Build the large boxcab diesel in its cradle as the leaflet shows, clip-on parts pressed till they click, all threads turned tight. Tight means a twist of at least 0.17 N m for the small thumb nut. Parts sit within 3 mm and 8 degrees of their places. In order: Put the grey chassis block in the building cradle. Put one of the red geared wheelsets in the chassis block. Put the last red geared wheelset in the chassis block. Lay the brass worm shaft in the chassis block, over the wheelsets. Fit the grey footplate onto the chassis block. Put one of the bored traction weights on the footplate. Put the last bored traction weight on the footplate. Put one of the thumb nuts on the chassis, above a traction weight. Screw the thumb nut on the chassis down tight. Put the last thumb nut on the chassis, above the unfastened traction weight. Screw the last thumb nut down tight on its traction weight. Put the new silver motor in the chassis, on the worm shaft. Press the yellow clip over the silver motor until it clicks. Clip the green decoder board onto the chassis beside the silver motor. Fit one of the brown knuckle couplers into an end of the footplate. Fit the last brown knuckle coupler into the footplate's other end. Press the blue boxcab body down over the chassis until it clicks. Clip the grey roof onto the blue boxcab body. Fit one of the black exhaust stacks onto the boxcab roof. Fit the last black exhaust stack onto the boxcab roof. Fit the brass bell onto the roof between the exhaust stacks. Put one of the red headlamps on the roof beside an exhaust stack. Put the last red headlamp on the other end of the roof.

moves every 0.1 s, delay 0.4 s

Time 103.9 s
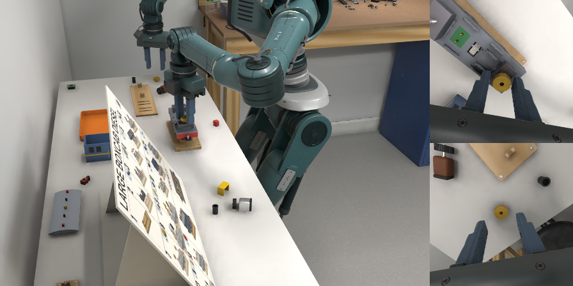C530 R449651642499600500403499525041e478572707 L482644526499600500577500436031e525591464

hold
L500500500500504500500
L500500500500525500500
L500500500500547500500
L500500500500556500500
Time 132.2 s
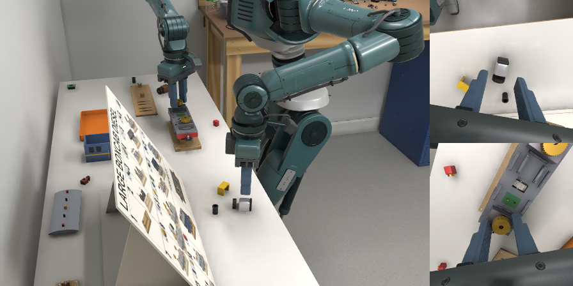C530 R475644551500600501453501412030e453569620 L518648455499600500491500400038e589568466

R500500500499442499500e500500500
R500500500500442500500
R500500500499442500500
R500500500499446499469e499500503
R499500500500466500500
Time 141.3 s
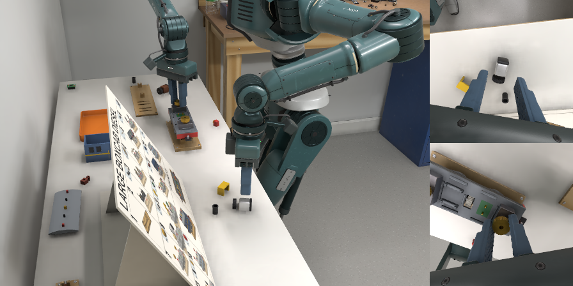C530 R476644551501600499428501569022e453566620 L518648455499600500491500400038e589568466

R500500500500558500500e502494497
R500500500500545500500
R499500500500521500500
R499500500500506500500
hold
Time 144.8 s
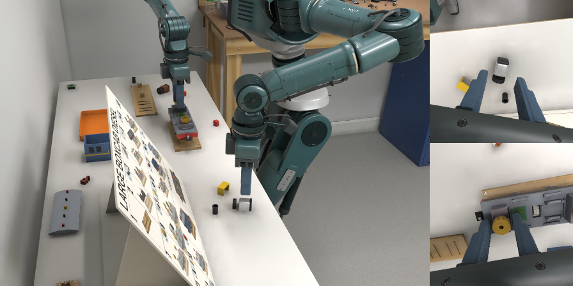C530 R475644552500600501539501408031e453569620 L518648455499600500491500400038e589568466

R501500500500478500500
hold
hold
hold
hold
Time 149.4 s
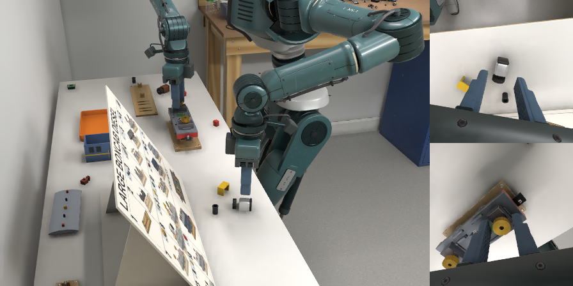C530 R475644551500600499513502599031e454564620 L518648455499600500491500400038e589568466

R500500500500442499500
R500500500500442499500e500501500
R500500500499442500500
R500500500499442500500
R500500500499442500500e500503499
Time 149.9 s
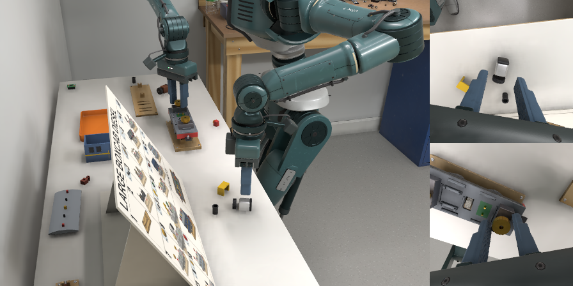C530 R476644551501600499417501556031e453567620 L518648455499600500491500400038e589569466

R499500500500442500500
R500500500500442500500e500501500
R500500500499442499500
R500500500499441500500e500500500
R500500500499442500500
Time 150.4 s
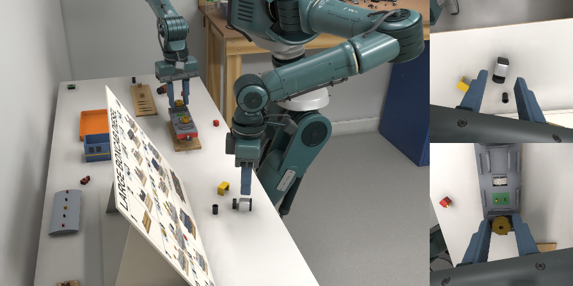C530 R475644551501600500413501450031e453568620 L518648455499600500491500400038e589568466

R500500500500442500500
R500500500500442500500e500500500
R500500500499442500500
R500500500499442500500
R500500500500442500500e500499500
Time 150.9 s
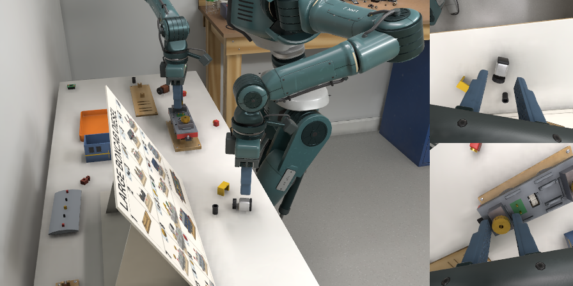C530 R475644551500600501506501400031e453569620 L518648455499600500491500400038e589568466

R500500500500446500469
R500500500500466500500
hold
hold
R499500500500504500500
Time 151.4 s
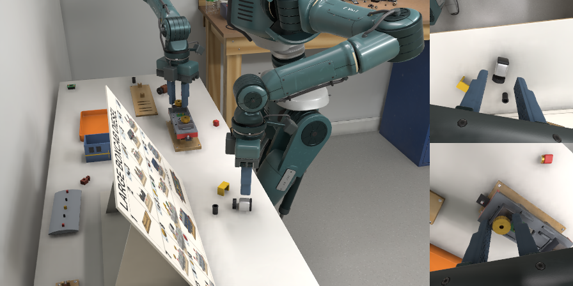C530 R475644551499600500592502462031e453570620 L518648455499600500491500400038e588568466

R499500500500524500500
R500500500500546500500e500499500
R500500500500555500500
R500500500501556500500e501497498
R500500500501557500500
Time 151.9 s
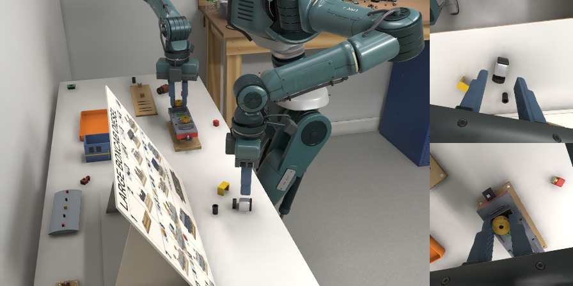C530 R475644551498600500599502489022e453570620 L518648455499600500491500400038e588568466

R500500500501557500500
R500500500501556501500e500499500
R500500500501556501500
R500500500501557500500e501495498
R500500500501557500500
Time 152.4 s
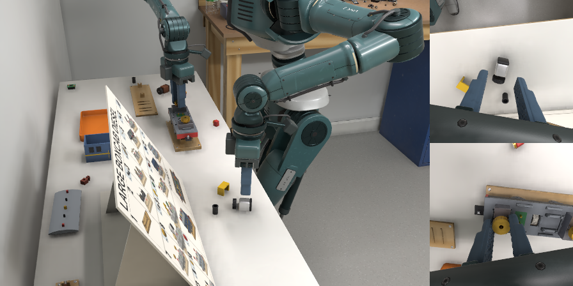C530 R475644551500600501545501411022e453570620 L518648455499600501491500400038e589569466

R500500500501556500500
R501500500501556500500
R501500500501557500500e500498500
R500500500501557500500
R500500500501556500500e501496498
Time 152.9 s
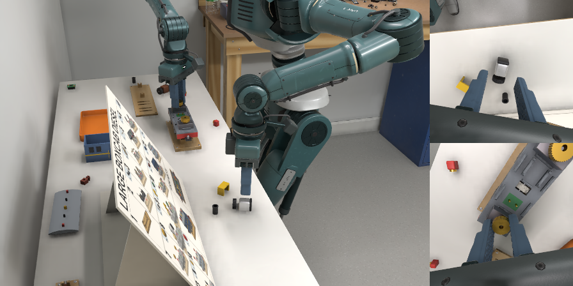C530 R475644551501600500442501418022e453568620 L518648455499600500491500400038e589569466

R500500500501557500500
R500500500501557500500
R500500500500557500500e500496501
R500500500500557500500
R500500500501557500500e501494499
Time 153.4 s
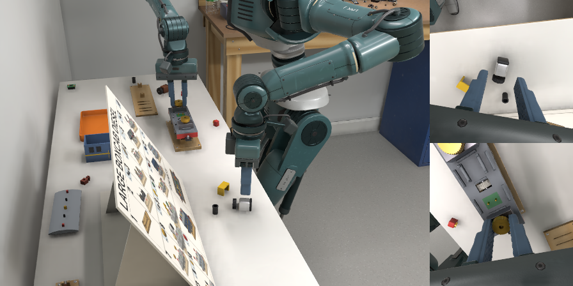C530 R476644551501600500401501513022e453568620 L518648455499600500491500400038e588568466

R499500500501557500500
R499500500500557500500
R499500500500557501500
R500500500500554500500e501494499
R500500500500535500500
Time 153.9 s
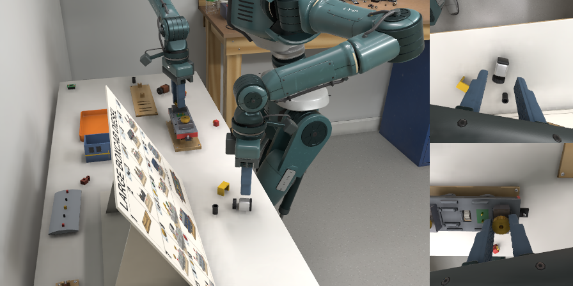C530 R476644551501600499465501594022e453566620 L518648455499600500491500400038e589569466

hold
hold
hold
R500500499500508500500
R500500499500515500500
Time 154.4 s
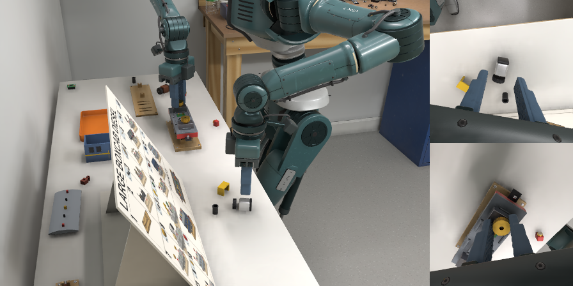C530 R475644552500600499553501585023e454564619 L518648455499600500491500400038e589569466

R499500499500511500500
hold
hold
R500500500500508501500
R500500500500515501500
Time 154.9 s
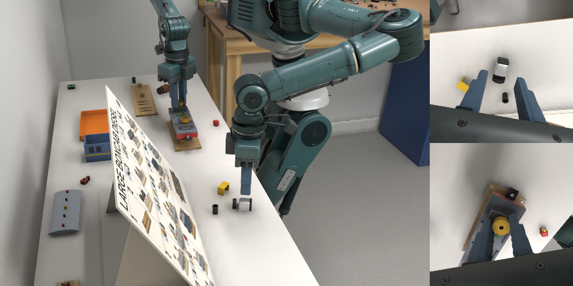C530 R476644551499600499563501577022e454563619 L518648455499600500491500400038e589569466

R499500499500511500500
hold
hold
hold
R499500500499502500510
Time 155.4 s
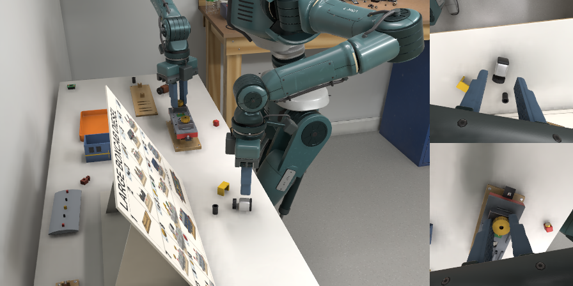C530 R476644551499600499573501568022e454563619 L518648455499600500491500400038e589569466

hold
R500500500
hold
hold
hold
R498488501500498500500 L500514500
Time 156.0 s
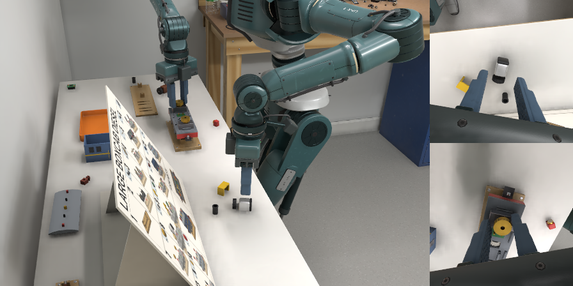C530 R475644551500600499576501565032e454563619 L518648455499600500491500400038e589569466

R494477505500495500503 L500527500
R480484515500485500500 L500527500
R467496526500474500505e491499533 L500519500499500500461
R461503532500468500500e491503538 L500510500
R459505533500466500504e493504538
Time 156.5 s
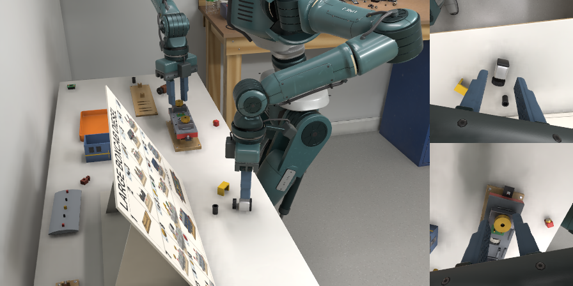C530 R475641552499600499575501567032e454562620 L518652455499600501491500400038e588569465

R458506533500465499500e495507537
R457506533500465500503e497508535
R458506533500465500500e499506531
R458506533500465500503e500507526
R458506533500465500500e501508524
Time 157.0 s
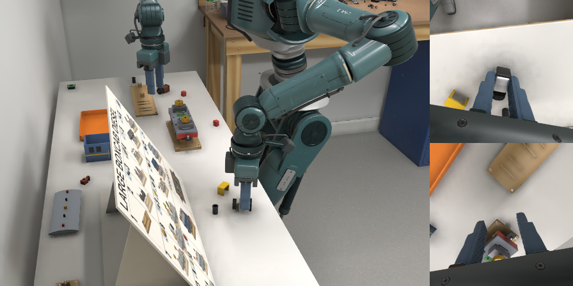C530 R455639567500600499530501595043e450562637 L518659455499600500491500400019e584569464

R458506533500465501504e502506522
R458506533500465501500
R458506532500465501503
R458506532500465500500
R458506533500465500504
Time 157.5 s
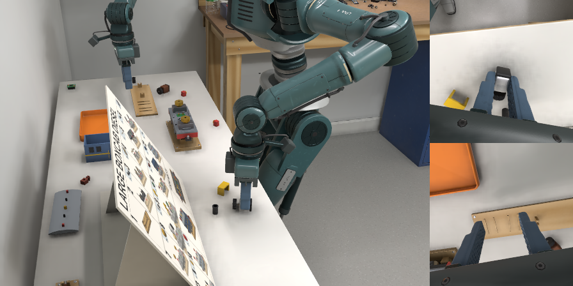C530 R432643586501600499465501594053e449566654 L518659455499600500491500400019e584569464

R458506533500465501500e501507505
R457506532500464501503e500507500
R457505532500464501500e500511496
R458505532500465501504e498513491
R460505531500467501500e497511484
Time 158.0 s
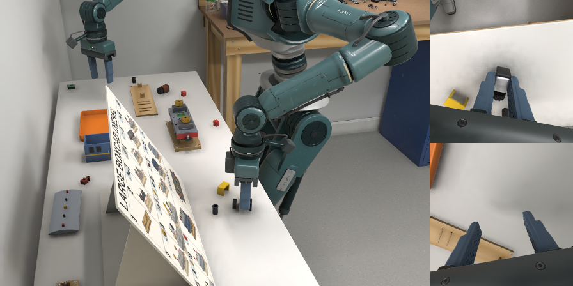C530 R408646604501600500415501552060e450571663 L518659455499600500491500400019e584569464

R462505528500469501500
R474504518500478501500
R490502507
R498499500500498501500
R500499499
